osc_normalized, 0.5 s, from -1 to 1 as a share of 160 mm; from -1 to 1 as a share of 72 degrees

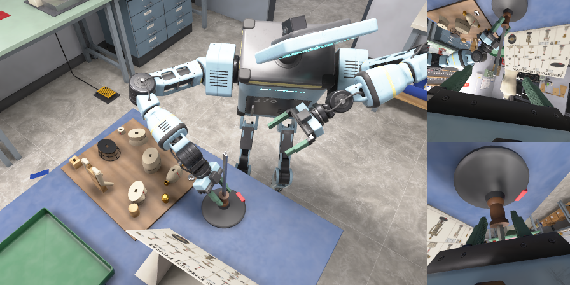R 533 -186 87, 24 59 -77, -93 38 1, 52. L 449 -19 333, 40 -79 -47, 89 45 -1, 110. Base. Camera 1129 -148 1092, -64 -8 -76, -12 99 0

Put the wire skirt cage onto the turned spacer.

[-0.085, -0.210, 0.188, 0.000, 0.000, 0.000, 0.06, 0.000, 0.000, 0.000, 0.000, 0.000, 0.000, -1.00, 0.000, 0.000, 0.000]
